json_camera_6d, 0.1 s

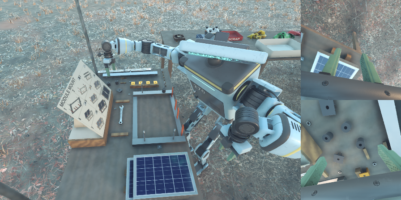R -314 -228 1289, 5 83 56, 16 -56 81, 110. L 316 220 668, 0 73 68, 31 65 -69, 42. Base. Camera 1643, 0 -73 -69
{"right": {"position": [-0.314, -0.228, 1.289], "rotation": [-0.985, -0.053, 0.161, 0.163, -0.556, 0.815], "gripper": 0.110}, "left": {"position": [0.316, 0.220, 0.668], "rotation": [0.949, -0.213, 0.232, 0.315, 0.649, -0.692], "gripper": 0.042}, "base": [0.000, 0.000, 0.000]}

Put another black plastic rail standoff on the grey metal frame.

{"right": {"position": [-0.328, -0.227, 1.281], "rotation": [-0.986, -0.065, 0.154, 0.162, -0.598, 0.785], "gripper": 0.110}, "left": {"position": [0.316, 0.221, 0.668], "rotation": [0.949, -0.214, 0.231, 0.315, 0.650, -0.692], "gripper": 0.042}, "base": [0.000, 0.000, 0.000]}
